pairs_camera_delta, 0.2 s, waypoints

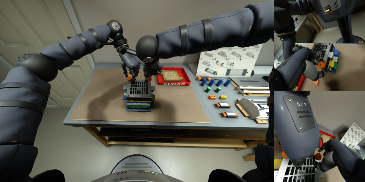R 63 -68 483, 0 67 74, 43 -67 61, 22, tips 15 21 124, 15 73 126, 6 43 74, -10 42 64, -22 40 58. L -37 -71 486, -1 67 74, -70 -54 48, 21, tips 15 -22 124, 15 -72 125, 7 -44 73, -10 -40 66, -21 -39 58. Base. Head 0 48. Camera 466, 0 -67 -74

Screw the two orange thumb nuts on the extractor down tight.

R: position x=+1 y=+0 z=-1 rotation rx=+0.5 ry=-18.1 rz=-20.1 grip=-1 thumb thumb_x=+0 thumb_y=+0 thumb_z=+0 index index_x=+0 index_y=+0 index_z=+0 middle middle_x=+0 middle_y=+0 middle_z=+1 ring ring_x=+0 ring_y=-1 ring_z=+1 little little_x=+1 little_y=-1 little_z=+1 | L: position x=+0 y=+0 z=-1 rotation rx=+0.0 ry=-18.1 rz=-20.1 grip=+1 thumb thumb_x=+0 thumb_y=+1 thumb_z=+1 index index_x=+0 index_y=+1 index_z=+0 middle middle_x=+0 middle_y=+0 middle_z=+0 ring ring_x=+0 ring_y=+0 ring_z=+0 little little_x=+0 little_y=+0 little_z=+1 | base forward=+0 left=+0 turn_left=+0.0
